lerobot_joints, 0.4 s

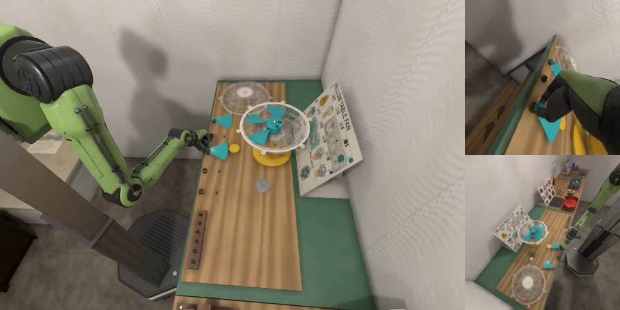R joints -17 10 101 -44 -19, 394 -244 43, 9 -34 -94, 95 30 -2, 1, tips 15 35 124, 16 58 125, 6 44 68, -10 40 60. Torso joints 929. Base. Camera -152 -703 887, 52 31 -79, 43 -90 -7
{"j1.pos": -16.7, "j2.pos": 9.6, "j3.pos": 100.7, "j4.pos": -44.0, "j5.pos": -18.8, "grip.pos": 1, "thumb_x.pos": 15.0, "thumb_y.pos": 35.1, "thumb_z.pos": 123.8, "index_x.pos": 15.8, "index_y.pos": 57.9, "index_z.pos": 125.4, "middle_x.pos": 6.4, "middle_y.pos": 43.7, "middle_z.pos": 68.0, "ring_x.pos": -9.8, "ring_y.pos": 40.2, "ring_z.pos": 59.6, "t1.pos": 928.9, "forward.pos": 0.0, "left.pos": 0.0, "turn_left.pos": 0.0}

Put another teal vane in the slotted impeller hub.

{"j1.pos": -17.4, "j2.pos": 10.3, "j3.pos": 105.9, "j4.pos": -48.7, "j5.pos": -18.1, "grip.pos": 0, "thumb_x.pos": 18.2, "thumb_y.pos": 61.0, "thumb_z.pos": 112.7, "index_x.pos": 21.5, "index_y.pos": 30.3, "index_z.pos": 112.3, "middle_x.pos": 6.4, "middle_y.pos": 43.7, "middle_z.pos": 63.9, "ring_x.pos": -9.8, "ring_y.pos": 41.8, "ring_z.pos": 56.5, "t1.pos": 928.9, "forward.pos": -0.1, "left.pos": 0.0, "turn_left.pos": 0.0}
